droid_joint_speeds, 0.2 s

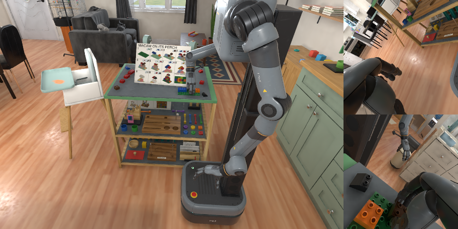R joints -39 38 -3 113 72 -72 -100, 195 -324 836, 0 -1 -100, -3 100 -1, 25, tips 17 24 123, 25 65 125, 6 65 124, -14 43 57. L joints -28 23 -46 54 42 30 -40, 112 261 615, 20 14 -97, -85 52 -9, 96, tips 17 13 122, 29 -106 123, 6 -107 125, -18 -107 121. Torso joints 851. Base. Camera 288 916 1520, 3 -81 -59, -100 -5 2

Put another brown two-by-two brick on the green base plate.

[0.01, 0.00, 0.00, -0.01, 0.00, 0.00, -0.01, 0.88, -0.017, -0.117, 0.049, 0.005, 0.065, 0.025, 0.000, 0.055, 0.025, 0.000, 0.000, 0.000, 0.00, 0.00, 0.00, 0.00, 0.00, 0.00, -0.01, 0.00, 0.000, 0.000, 0.000, 0.000, 0.000, 0.000, 0.000, 0.000, 0.000, 0.000, 0.000, 0.000, 0.001, 0.000, 0.000, 0.00]
